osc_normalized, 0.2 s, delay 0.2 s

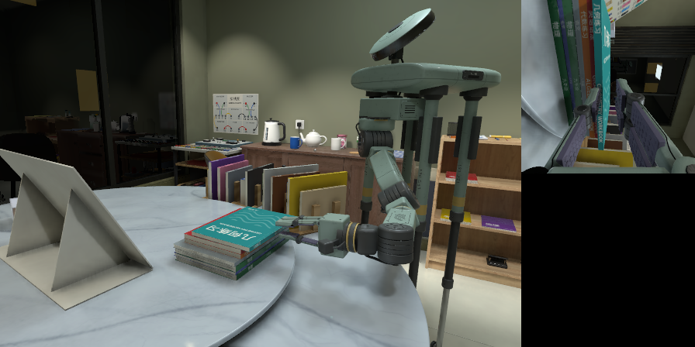R 810 313 85, 53 -84 -8, 4 -7 100, 21. Base. Camera 1203 956 379, -44 -88 -21, -90 45 1

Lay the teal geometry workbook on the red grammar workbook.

[0.033, -0.058, 0.004, 0.000, 0.000, 0.000, 0.65, 0.000, 0.000, 0.000]
